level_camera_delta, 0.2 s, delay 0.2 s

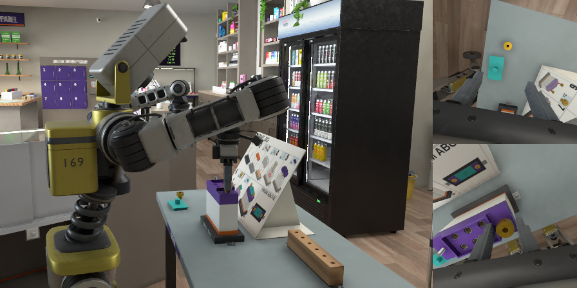R 35 312 1190, 0 100 0, 1 0 -100, 37. L -132 256 1562, 0 100 0, 97 0 24, 72. Base. Camera 479, 0 16 99, 100 -1 0

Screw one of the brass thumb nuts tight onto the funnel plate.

R500500500500398500500 L500500500
